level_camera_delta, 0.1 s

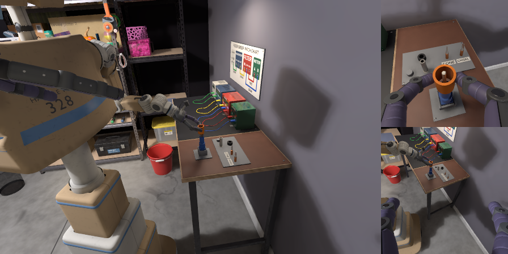R -169 78 261, 41 55 73, 90 -11 -42, 126, tips 0 -74 146, 0 74 147. L 15 467 846, 80 59 -7, -9 0 -100, 25, tips 0 22 146, 0 -20 146. Base. Camera 1468, -3 48 88, 100 7 0

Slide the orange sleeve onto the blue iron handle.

R500500500500500500500 L500503500500500500485t500486495i500519493 B500500500
